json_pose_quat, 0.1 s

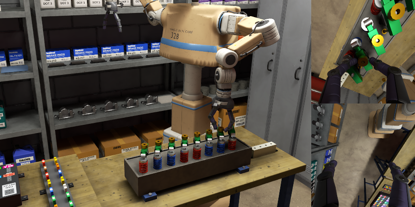R 312 -355 1334, 0 0 -100, 0 100 0, 126, tips 0 -74 146, 0 74 147. L 363 446 994, 0 0 -100, 24 -97 0, 29, tips 0 23 146, 0 -22 147. Base. Camera 1452 1135 1582, -66 -66 -35, -71 71 0
{"right": {"position": [0.312, -0.355, 1.334], "rotation": [0.001, -0.001, -1.000, 0.000], "gripper": 0.126, "thumb": [0.000, -0.074, 0.146], "index": [0.000, 0.074, 0.147]}, "left": {"position": [0.363, 0.446, 0.994], "rotation": [0.002, 0.993, 0.120, 0.000], "gripper": 0.029, "thumb": [0.000, 0.023, 0.146], "index": [0.000, -0.022, 0.147]}, "base": [0.000, 0.000, 0.000]}

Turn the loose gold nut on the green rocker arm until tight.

{"left": {"position": [0.362, 0.446, 0.993], "rotation": [0.002, 0.934, 0.357, 0.000], "gripper": 0.030, "index": [0.000, -0.024, 0.147]}}
